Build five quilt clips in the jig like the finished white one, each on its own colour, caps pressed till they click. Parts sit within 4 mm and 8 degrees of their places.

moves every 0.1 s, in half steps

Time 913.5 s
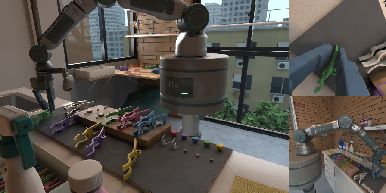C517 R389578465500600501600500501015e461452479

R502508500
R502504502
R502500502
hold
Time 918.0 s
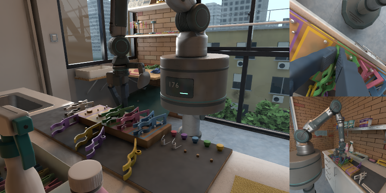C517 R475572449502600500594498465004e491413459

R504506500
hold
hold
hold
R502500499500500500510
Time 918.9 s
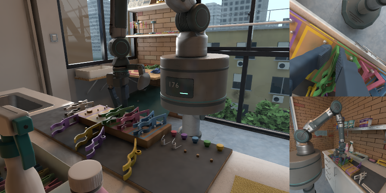C517 R475573449502600500594498465015e490414458

hold
R504490500
R504478500
R504460500
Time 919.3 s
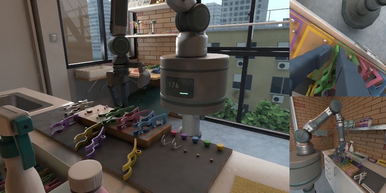C517 R476570449502600500593498465015e492413459

R504442500
R498438488500502500500
R483452466500506500500
R467470440501510502500
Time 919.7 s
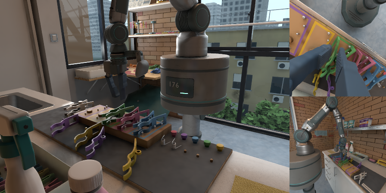C517 R473559444502600500592498462015e499405462

R451482418501512502500
R447494410501516502500
R446508408501518502500
R449522414499516503500
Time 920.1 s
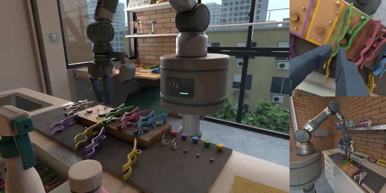C517 R461559425501600501587500451015e498410454

R455536424498514501500
R468540444498510501500
R484538470499506503500
R495528489499504503500
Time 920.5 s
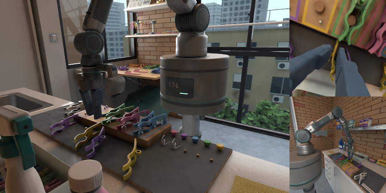C517 R455568415500600501584501445015e494420446

R501516497
R502508499
hold
R501500502
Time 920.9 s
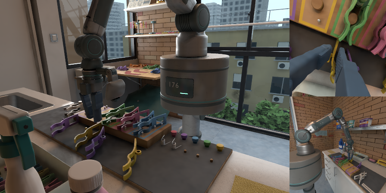C517 R454570414500600501583501445015e493423445

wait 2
R503498501
hold
R503504501
R503514501499498498500
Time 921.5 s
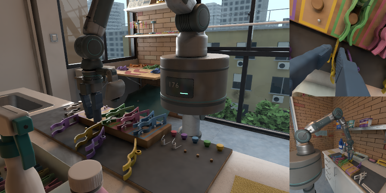C517 R454571414500600501583501445015e492423445

R501526502
R499532503
R501530502
R501522502
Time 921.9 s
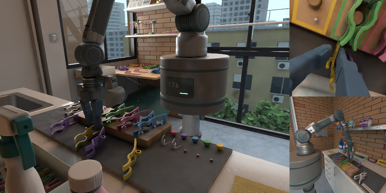C517 R454577415501600500584500446015e490428443

R501512502
R501506502
hold
hold
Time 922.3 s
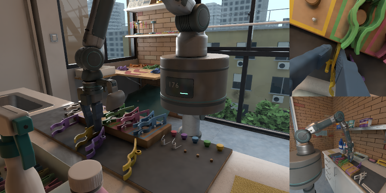C517 R454579415501600500584500446015e489430443

R503498501498500501485
hold
hold
hold
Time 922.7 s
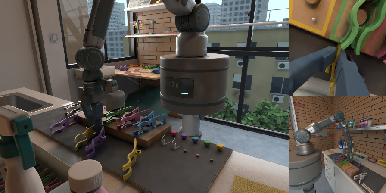C517 R454580415500600500584499446004e489430443

R501496502
R501484502
R503470501
R503444501
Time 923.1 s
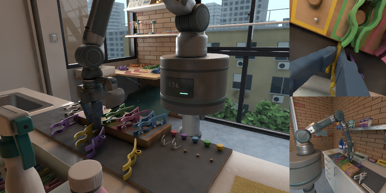C517 R454577415500600500584499446004e490428444

R504424502
R504416502
R504424507
R511444524502506499500
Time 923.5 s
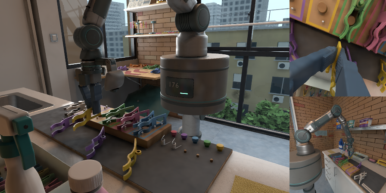C517 R454561415500600499584500446004e496416449

R519466548502512499500
R528486575500520500500
R534496594499528498500
R537508600499530498500
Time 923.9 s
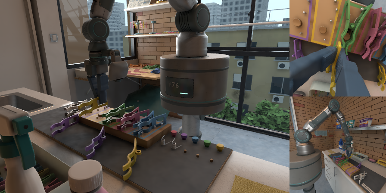C517 R459557429501600499575499434004e498409457

R535518596500530497500
R533528585501528499500
R527534571500524500500
R520534548500516500500
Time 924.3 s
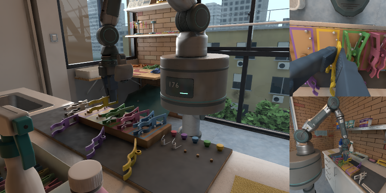C517 R465563448501600498560498420004e494408464

R511528526500508500500
R507518510
R505510503
R504504501
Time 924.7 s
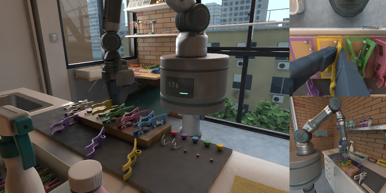C517 R467567451502600498558498418004e490411464

hold
R502498501
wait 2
R503498500
R503500500
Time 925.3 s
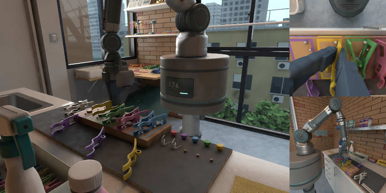C517 R467568451502600498558498418004e490411464

R504506498502502501500
R504514498
R503518500502502501500
R503516502
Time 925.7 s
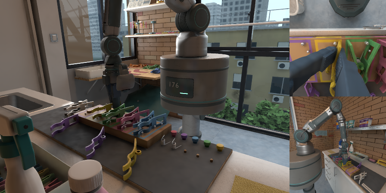C517 R467571451501600500556499417004e488414462

R503508502
R504502501
R504500501
hold
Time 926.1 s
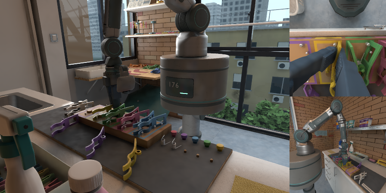C517 R467572451501600499556499417004e488415462

hold
R502500501500500500510
R502500501500500500509
hold
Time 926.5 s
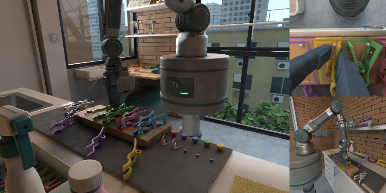C517 R467573451501600499556499417015e487415462

R503498499
R504494501
R506484499
R504470498500500500507
